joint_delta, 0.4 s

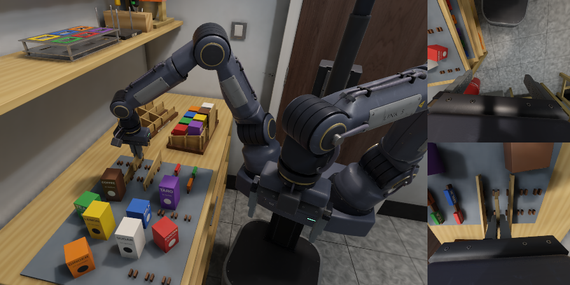R joints 6 25 -60 94 2 56 101, 271 -570 112, -16 -6 -99, 34 -94 0, 5. L joints -41 36 -4 74 -14 83 41, 445 -33 267, 0 0 -100, 0 100 0, 110. Torso joints 498. Base. Camera 777 -37 655, -75 -34 -57, -44 89 5

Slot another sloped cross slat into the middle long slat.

R609420514492460491250495 L500500500499500500500500 B500500500
